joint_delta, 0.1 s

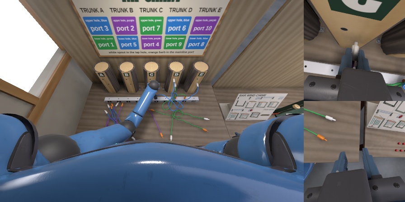R joints 86 -5 130 30 -106 -90, 206 -549 1093, 50 -22 -84, 20 -91 36, 36. L joints -28 20 81 -18 -70 31, 627 -10 1010, 58 1 -81, 2 -100 0, 15. Torso joints 831. Base. Head 0 62. Camera 90 0 1738, 47 0 -88, 0 -100 0

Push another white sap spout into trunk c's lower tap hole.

R495500500497502503500 L505510484500513497486 B500500500
